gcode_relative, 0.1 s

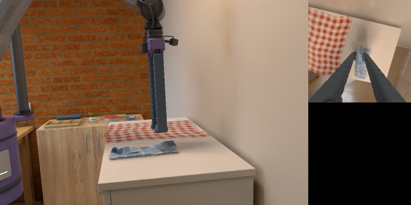R 677 368 1042, 1 1 -100, 77 -64 0, 33. Camera 1233 -376 1254, -61 78 -14, 79 61 -4

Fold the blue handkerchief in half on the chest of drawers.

G91 G1 X-7.5 Y-16.2 Z0.2 A0.0 B0.1 C1.6 S32.9
